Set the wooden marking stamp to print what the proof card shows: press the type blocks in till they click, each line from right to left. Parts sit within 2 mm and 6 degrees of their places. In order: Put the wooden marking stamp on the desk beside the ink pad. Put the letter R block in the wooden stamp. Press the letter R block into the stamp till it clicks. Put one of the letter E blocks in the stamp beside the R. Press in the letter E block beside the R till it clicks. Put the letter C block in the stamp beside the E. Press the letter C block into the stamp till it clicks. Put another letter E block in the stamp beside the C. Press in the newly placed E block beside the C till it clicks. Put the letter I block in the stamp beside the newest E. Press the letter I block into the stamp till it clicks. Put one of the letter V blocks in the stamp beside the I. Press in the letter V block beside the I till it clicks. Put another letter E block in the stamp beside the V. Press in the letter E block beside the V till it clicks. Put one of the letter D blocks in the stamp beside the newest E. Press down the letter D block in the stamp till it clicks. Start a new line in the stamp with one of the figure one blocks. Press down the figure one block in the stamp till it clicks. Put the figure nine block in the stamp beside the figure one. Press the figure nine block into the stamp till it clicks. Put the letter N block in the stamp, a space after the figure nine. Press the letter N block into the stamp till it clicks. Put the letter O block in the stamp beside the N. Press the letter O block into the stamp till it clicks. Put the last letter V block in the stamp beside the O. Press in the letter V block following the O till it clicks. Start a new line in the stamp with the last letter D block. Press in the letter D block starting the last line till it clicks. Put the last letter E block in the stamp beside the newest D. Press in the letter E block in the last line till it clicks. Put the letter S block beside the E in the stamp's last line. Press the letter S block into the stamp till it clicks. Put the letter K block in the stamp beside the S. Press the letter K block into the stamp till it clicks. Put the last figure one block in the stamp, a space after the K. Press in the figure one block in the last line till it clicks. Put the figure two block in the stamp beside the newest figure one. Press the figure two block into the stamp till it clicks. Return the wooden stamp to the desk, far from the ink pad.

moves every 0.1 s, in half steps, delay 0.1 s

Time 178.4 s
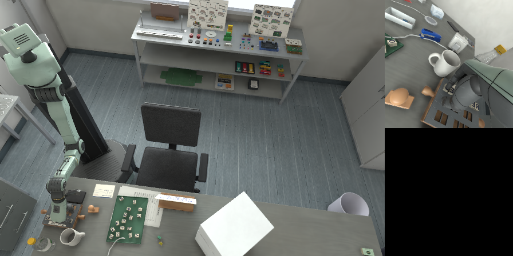C557 R341857326502600510485510402014t519532649i520578650m508552589r487548579e328836426

hold
R499506504
R500496503503500500500
R500496500500500500500i499501500
Ri499500500
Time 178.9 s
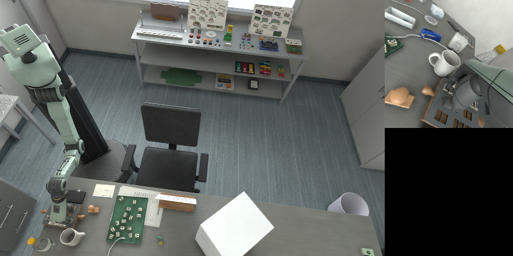C557 R341857326502599510485510402014t519532649i520580650m508552589r487548579e328836426

hold
hold
R501486498
R506468499500498500500
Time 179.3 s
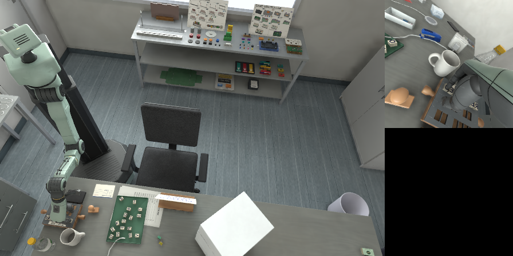C557 R341856326502599510485510402014t519532649i520580650m508552589r487548579e328836426

R522444495498490499500
R544428489497482500500
R575434480497470500500
R599450472496458499500
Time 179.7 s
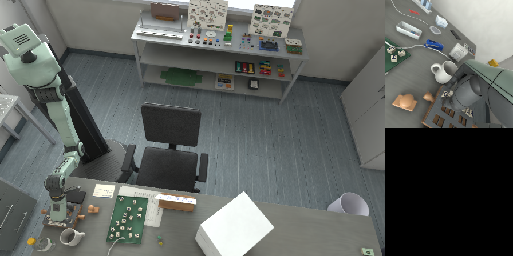C557 R351842324500600508499508400014t519532649i520580650m508552589r487548579e332832418

R613472470496452499500
R619490470496450499500
R619508470494450498500
R616522470494452495500
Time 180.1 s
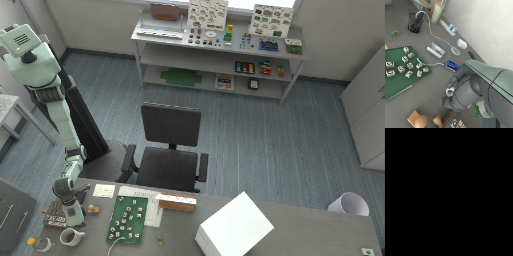C557 R376839317497600505535505407014t519532649i520580650m508552589r487548579e339827409

R611538471494454495500
R601550473494458495500
R577558480497468495500
R551560487497478495500
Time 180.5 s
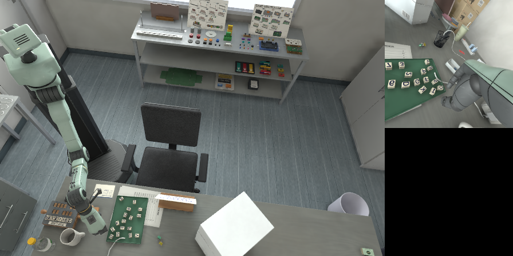C557 R397849311498600502562502422014t519532649i520580650m508552589r487548579e345823405

R528548494498488496500
R511532499497496497500
R503516500
hold
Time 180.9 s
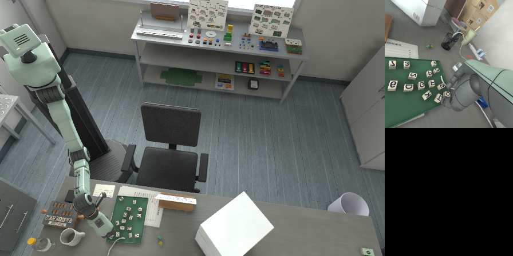C557 R402856310500600500566500425014t519532649i520580650m508552589r487548579e345824405

hold
hold
hold
R497512500
R496524502
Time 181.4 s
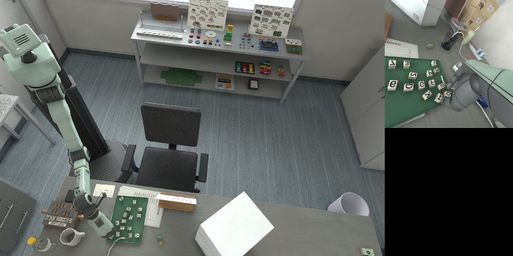C557 R402856310500600500566500425014t519532649i520580650m508552589r487548579e345824406

R497540503502498501500
R497548503
R499540502500500500500
R499526502
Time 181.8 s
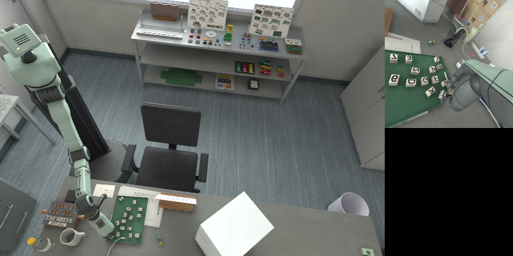C557 R401865311500600501567501426014t519532649i520580650m508552589r487548579e344825408

R499512502
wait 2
Rt500502500i500498500
Rt500506500i501495500
Ri501494500
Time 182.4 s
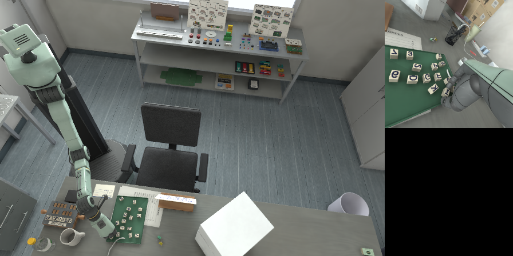C557 R401868311500600500567500425013t519533649i520579650m508552589r487548579e344826408

Rt500505500i501494500
Rt500501499i500498499
Rt501506498i501494498m500500499r500501499
Rt501511497i501490497m500500496r500500497
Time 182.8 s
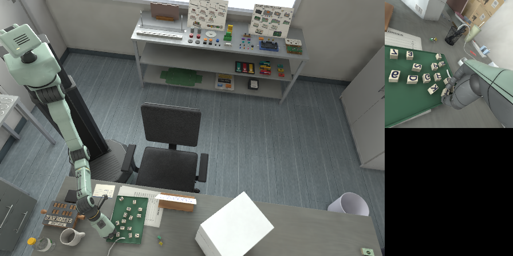C557 R401868311500600500567500425008t519536649i521575650m508552589r487548579e344826408

Rt501514496i501488496r500500496
Rm500500496
Ri502488497m500500496r500500497
Rm500500496r500500497
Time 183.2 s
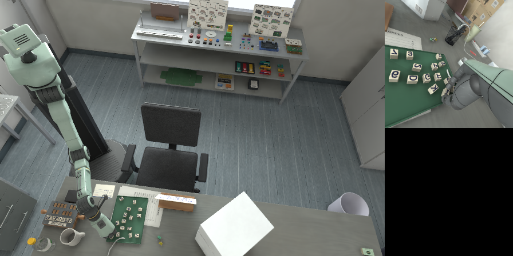C557 R401868311500600500567500425006t519538648i521574650m508553585r487548575e344826408

Rm500500496r500500497
R500498500i502487496m500500496r500501497
R500486500m500500496r500501497
R497470500
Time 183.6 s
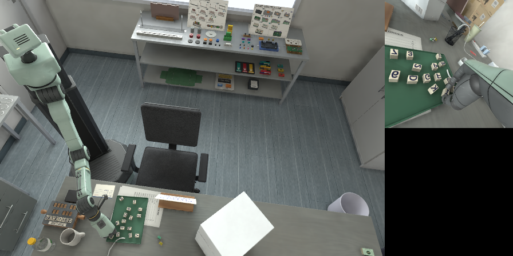C557 R401867311500600500567500425006t519538648i521574650m508553579r487549571e344826408

R488444503500504500500t502512497m500501497r500501497
R474424507500508500500
R449414513500514500500
R427418518503520500500r500502499
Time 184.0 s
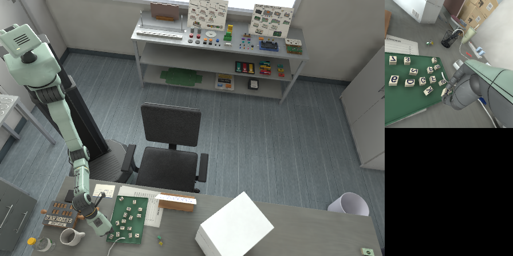C557 R397854312500600500563500423007t519538648i521574650m508554576r487550568e342826408

R410430523503526500500
R398444525502530501500
R389460529502532501500
R387472530502532501500
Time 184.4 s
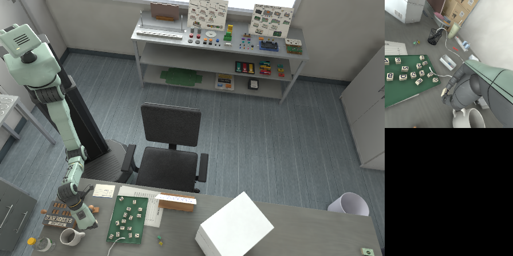C557 R376839317501600500546499411007t519538648i521574650m508554576r487552567e336829412

R384484530503532503500
R384492530503532503500
R383502531502534501500
R383510531502534501500
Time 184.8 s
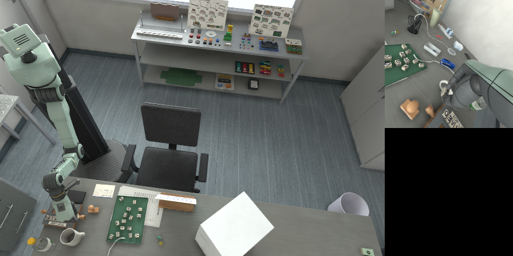C557 R351836323501600500524500403007t519538648i521574650m508554576r487552567e328833419

R385520531502532501500
R388532528500532503500
R393546527502530504500
R405554526502528501500
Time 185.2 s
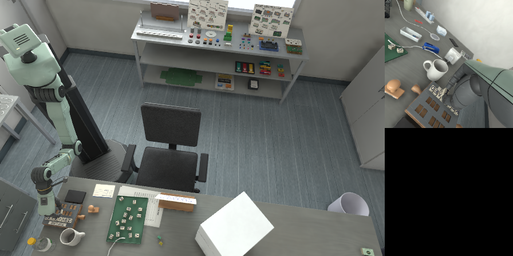C557 R326841330501600500499500400007t519538648i521574650m508554576r487552567e322837430

R428558519502522501500
R452558512500514503500
R474546507500508503500
R489532504
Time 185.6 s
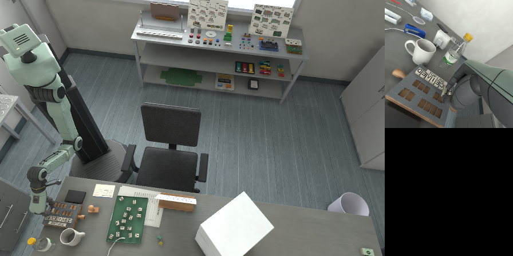C557 R312853334501600501486501401007t519538648i521574650m508554576r487552567e321839438

R497514500
hold
hold
hold
hold
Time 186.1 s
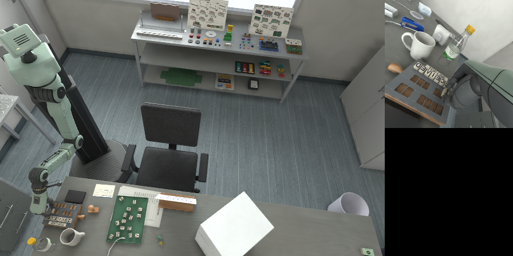C557 R312856334500600501485501401007t519538648i521574650m508554576r487552567e321839439

R502506501
R503510500500502500500
R503514500
R502516501
R500514500
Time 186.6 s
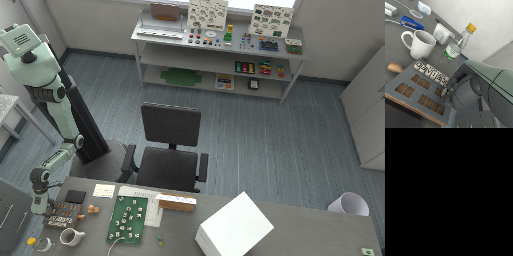C557 R312859334500600501484501401007t519538648i521574650m508554576r487552567e321840441

R500508500
hold
hold
R500500500
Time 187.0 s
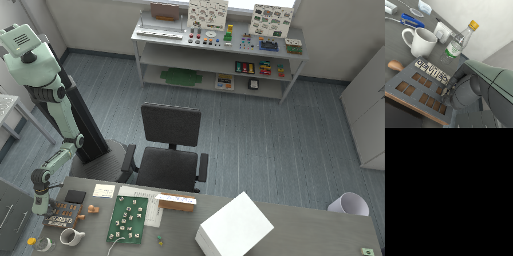C557 R312860334500600501484501401007t519538648i521574650m508554576r487552567e321840441

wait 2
Rt501506498i501494498
R500502503t500499500i500499500
R500500503i500501500
R500498503
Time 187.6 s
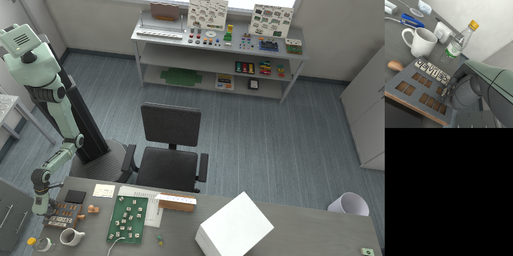C557 R312860334500600501484501401008t519537648i521575650m508554576r487552567e321840441

R500498503t500499500i500501500
R500496503
R502490501t500497500i499503500
R502482501
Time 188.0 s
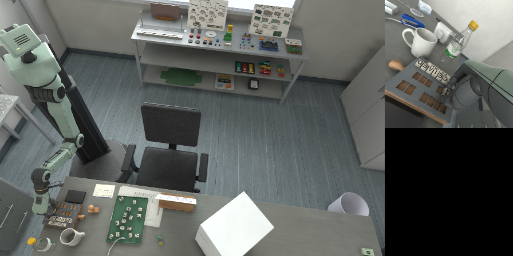C557 R312860335500600501484501401010t519536648i521577650m508554576r487552567e321840441

R500478503503500500500
R501478506507500498500m500500502r500498505
R500486513511500499500m500499509r500497508
R502496520512500497500m500499506r500497508
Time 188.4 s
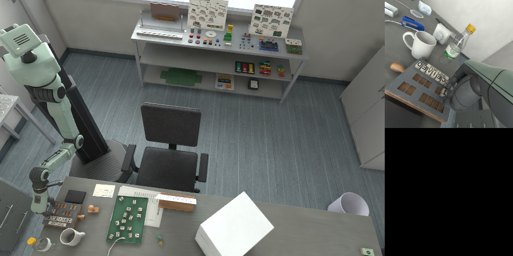C557 R312855336501600504484504401013t519534648i520579650m508553577r487550570e321839438

R503504518510500498500m500497506r500499506
R502508514m500498505r500500504
R501514508503500500500r500500503
R500516503503500500500
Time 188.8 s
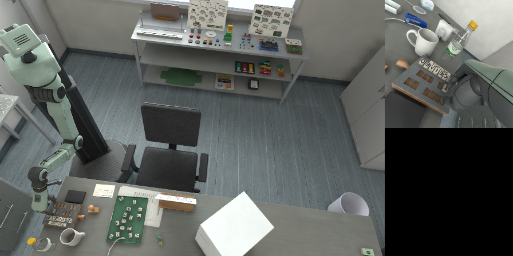C557 R313856340502600510484510402012t519534648i520579650m508550586r487549578e321839439

R500514503504500501500m500501502
R500516503i500501500
Rm500501501
R501516506m500501501
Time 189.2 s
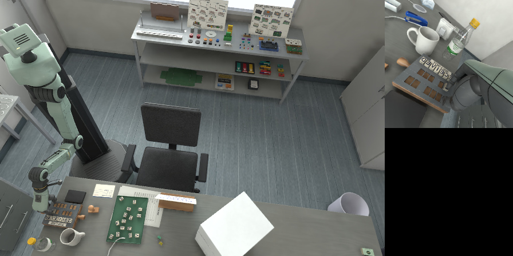C557 R313857339501599510484510402012t519534648i520578650m508551588r487548579e321839439

hold
R502516504506500499500
hold
R502514504i500502501
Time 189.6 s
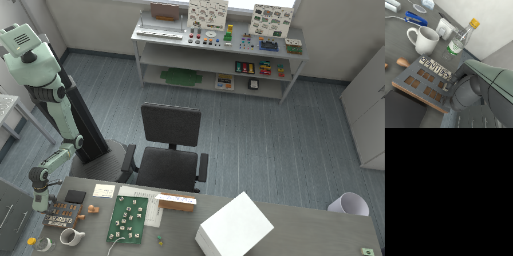C557 R313857339502599510484510402012t519534648i520578650m508552589r487548579e321839438

R502504504503500500500
R500494503500500500500
R503482500
R508470499500496500500
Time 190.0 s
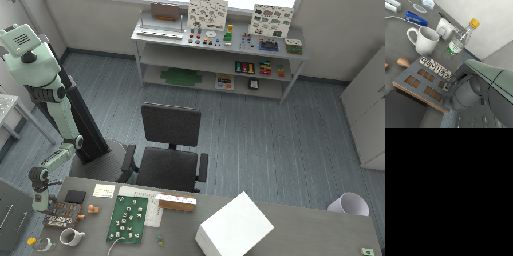C557 R313857340502600510484510402013t519534648i520580651m508552589r487548579e321839439

R533460501500486500500i500499499
R562458499497476500500
R591466499497466500500m499501501
R610478501498456499500
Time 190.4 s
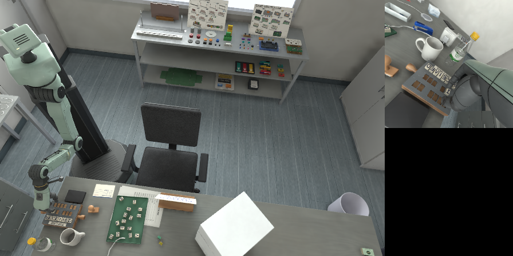C557 R322848340500600508497508400013t519534648i521579650m508552589r487548579e322838434

R618486500498452499500
R621492500497452497500
R621498500497452497500
R620500501497454497500
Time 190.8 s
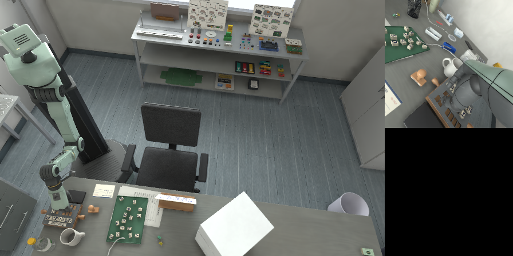C557 R348845340497600506532507405013t519534648i521580650m507553590r487548579e327837431

R620502501498454496500
R620504501498452496500
R621508500497452495500
R621510500497452495500
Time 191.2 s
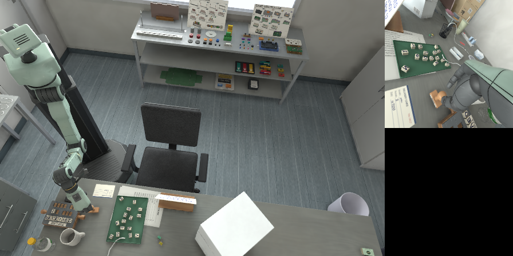C557 R374846340496600503563505422013t519534648i521580650m507553590r487548579e334835425

R621512500498454496500
R618516500498454496500
R614520499499454494500
R608524500499458494500
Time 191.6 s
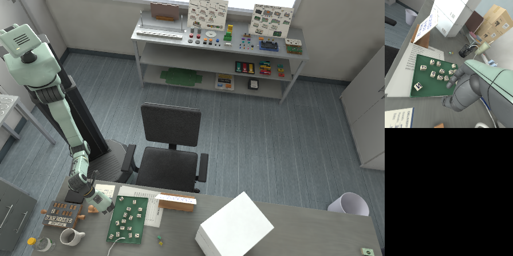C557 R401849340497600501586503449013t519534648i521580650m507553590r487548579e342831418

R591526499499464494500
R570528499498472496500
R542524498498484496500
R521520499498492496500
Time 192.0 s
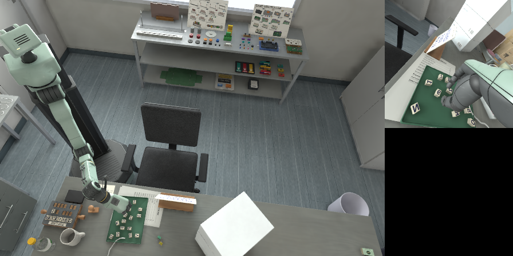C557 R419854340499600500596501472013t519534648i521580650m507553590r487548579e349827413

R506512499
hold
hold
hold
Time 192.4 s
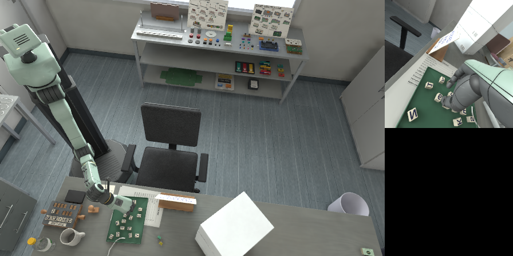C557 R421856340500600499597500474013t519534648i521580650m507553590r487548579e349827413

hold
R499512502
R499524502502500501500
R499538502
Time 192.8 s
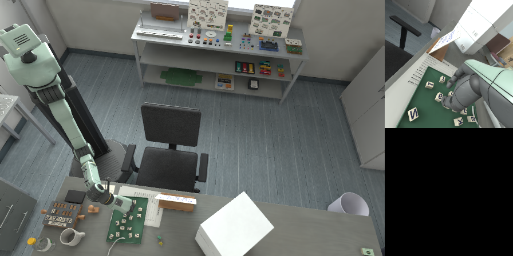C557 R420859340500600500597500474013t519534648i521580650m507553590r487548579e348828414

R499544502
R499540502
R500524500
R500512500
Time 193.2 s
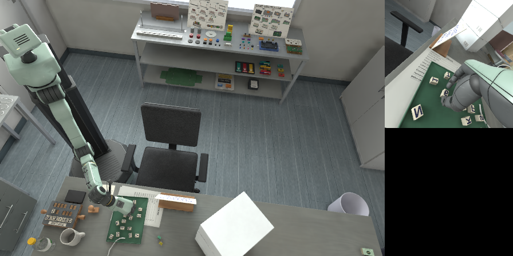C557 R420867340500600500597501474013t519534648i521580650m507553590r487548579e348829415

hold
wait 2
Rt501503500i500498500
Rt500504500i500497500
Rt500504500
